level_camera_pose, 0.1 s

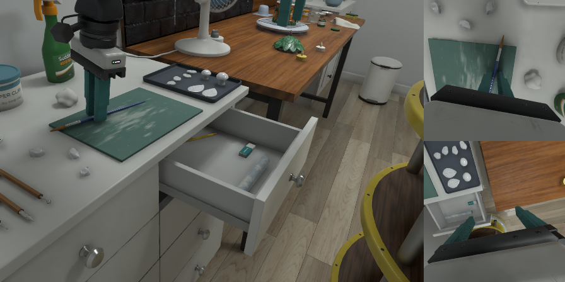R 213 137 843, 0 100 0, 50 0 87, 110. L -214 310 581, -13 99 0, -76 -10 65, 18. Camera 467, 4 53 85, 100 -8 0
R553534461500600500550500587110 L446577395487599500424490565018

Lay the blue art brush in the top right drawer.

L446578395487599500424490565005
